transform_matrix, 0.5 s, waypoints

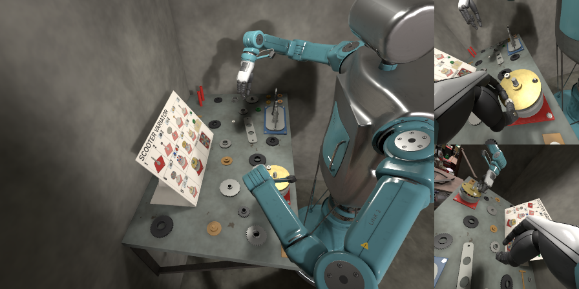R 457 -241 224, 0 0 -100, 42 91 0, 10, tips 15 29 125, 15 65 126, 6 43 74. L 354 134 78, -27 -7 -96, -35 94 2, 4, tips 21 -32 107, 19 -58 107, 6 -45 63. Base. Camera 373 621 757, 20 -70 -69, -98 -17 -12
right matrix: -0.907 0.420 0.002 0.457 0.420 0.907 0.003 -0.241 -0.001 0.004 -1.000 0.224; gripper: 0.010; thumb: 0.015 0.029 0.125; index: 0.015 0.065 0.126; middle: 0.006 0.043 0.074
left matrix: -0.900 -0.347 -0.265 0.354 -0.340 0.938 -0.075 0.134 0.275 0.023 -0.961 0.078; gripper: 0.004; thumb: 0.021 -0.032 0.107; index: 0.019 -0.058 0.107; middle: 0.006 -0.045 0.063
base: 0.000 0.000 0.000

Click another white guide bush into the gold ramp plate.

right matrix: -0.910 0.415 0.001 0.459 0.415 0.910 0.004 -0.241 0.001 0.004 -1.000 0.223; gripper: 0.011; thumb: 0.015 0.030 0.125; index: 0.015 0.064 0.126
left matrix: -0.902 -0.345 -0.258 0.353 -0.341 0.938 -0.064 0.134 0.264 0.030 -0.964 0.077; gripper: 0.000; thumb: 0.021 -0.058 0.090; index: 0.024 -0.034 0.091; middle: 0.006 -0.046 0.063
base: 0.000 0.000 -0.001
